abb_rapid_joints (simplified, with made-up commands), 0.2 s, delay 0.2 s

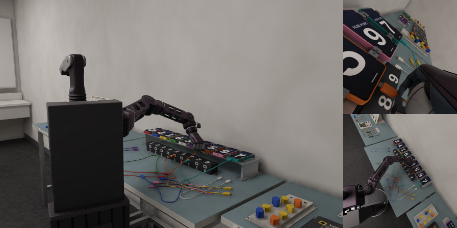R joints 104 40 114 63 23 65 -82, 199 -650 93, 0 -1 -100, -100 -8 0, 0, tips 14 31 90, 16 43 91, 6 37 53, -9 35 47, -18 35 43. Torso joints 650. Base. Camera -1090 164 569, 88 -44 -17, -45 -90 1
MoveAbsJ [104.4,39.5,114.4,63.2,22.5,65.2,-82.0], v10, fine, tool0;
g_MoveTo 0.0;
Set_thumb [14.3,31.2,90.1];
Set_index [15.9,43.5,91.4];
Set_middle [5.7,37.5,53.0];
Set_ring [-8.7,35.1,47.3];
Set_little [-18.2,35.0,43.0];
Set_torso [650.4];
Set_base [0.0,0.0,0.0];

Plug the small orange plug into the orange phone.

MoveAbsJ [103.1,41.5,114.9,58.9,22.4,67.2,-81.3], v100, fine, tool0;
Set_thumb [16.5,45.2,81.8];
Set_index [18.7,29.5,81.4];
Set_middle [5.7,37.0,53.6];
Set_ring [-8.8,35.2,47.1];
Set_little [-17.8,35.0,42.8];
Set_base [0.2,0.0,0.0];
